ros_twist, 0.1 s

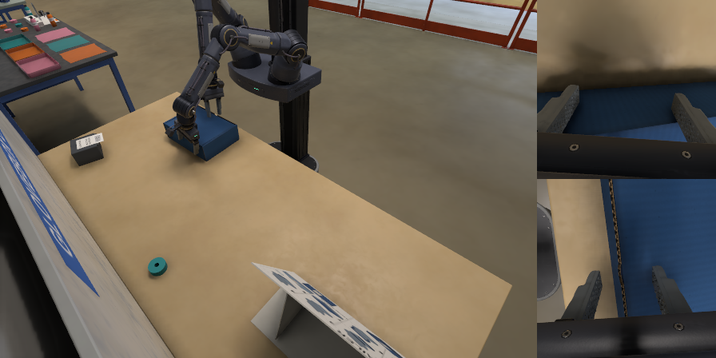R 424 19 889, 23 22 -95, 97 5 25, 53. L 631 94 860, 2 -29 -96, 5 -96 29, 99. Base. Camera 1077 1152 1675, -46 -54 -70, -72 69 -6

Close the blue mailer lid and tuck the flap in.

right_twist: {linear: {x: 0.000, y: 0.000, z: 0.000}, angular: {x: 0.00, y: 0.00, z: 0.00}}
right_gripper: {position: 0.053}
left_twist: {linear: {x: 0.000, y: 0.000, z: 0.000}, angular: {x: 0.00, y: 0.00, z: 0.00}}
left_gripper: {position: 0.099}
cmd_vel: {linear: {x: 0.000, y: 0.000}, angular: {z: 0.00}}
